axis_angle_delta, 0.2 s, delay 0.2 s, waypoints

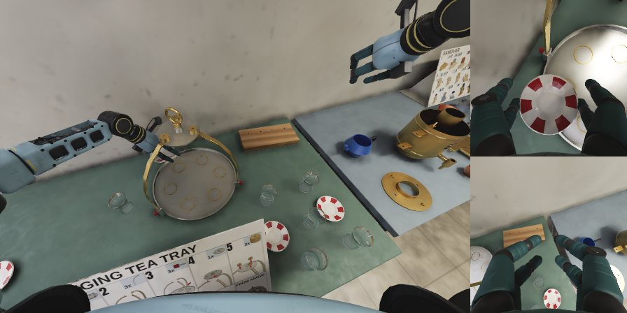R 578 -330 410, 64 0 -77, 1 -100 0, 20, tips 19 -18 131, 19 18 131, -19 18 131, -19 -18 131. L 582 283 95, 32 -27 -91, -64 -76 0, 108, tips 18 62 131, 19 -62 131, -19 -53 133, -19 54 133. Base. Head 0 52. Camera 127 0 634, 61 0 -79, 0 -100 0

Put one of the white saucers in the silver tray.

right position: 0.1 0.0 -0.1; rotation: -0.19 0.92 0.33 0.7; gripper: 2.1; thumb: 0.0 0.0 0.0; index: 0.0 0.0 0.0; middle: 0.0 0.0 0.0; ring: 0.0 0.0 0.0
left position: 0.1 0.0 0.0; rotation: 0.82 -0.57 -0.07 0.8; gripper: 10.7; thumb: 0.0 0.0 0.0; index: 0.0 0.0 0.0; middle: 0.0 1.6 0.2; ring: 0.0 -1.6 0.2
base: 0.0 0.0 0.1
head: 0.1 0.5
